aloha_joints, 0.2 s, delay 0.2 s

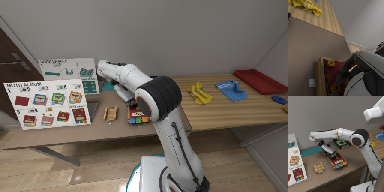R joints -42 28 80 -65 134 106, 477 275 60, 1 0 -100, -40 -92 0, 10, tips 24 44 154, 25 87 156, 9 64 89, -14 61 79, -31 59 72. Torso joints 304. Base. Camera 23 163 594, 71 4 -70, 6 -100 0
[-0.737, 0.485, 1.394, -1.141, 2.345, 1.856, 0.07, 0.024, 0.044, 0.154, 0.025, 0.087, 0.156, 0.009, 0.064, 0.089, -0.014, 0.061, 0.079, -0.031, 0.059, 0.072, 0.304, 0.000, 0.000, 0.000]

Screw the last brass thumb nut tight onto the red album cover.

[-0.835, 0.262, 1.711, -1.137, 1.832, 1.624, 0.11, 0.024, 0.041, 0.154, 0.025, 0.090, 0.156, 0.009, 0.064, 0.089, -0.015, 0.061, 0.079, -0.031, 0.059, 0.072, 0.304, 0.000, 0.000, -0.001]
